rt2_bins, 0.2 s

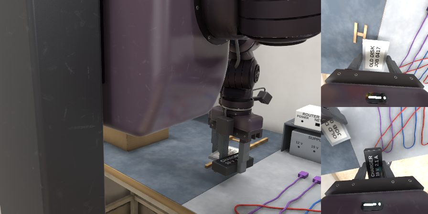R 311 -60 924, -1 0 -100, -21 -98 0, 44. L 447 24 884, 0 0 -100, 5 -100 0, 69. Base. Camera -315 -377 1239, 73 63 -26, 65 -76 2

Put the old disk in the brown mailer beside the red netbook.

0 131 141 128 128 128 134 174 102 153 138 127 128 119 114 128 128 128
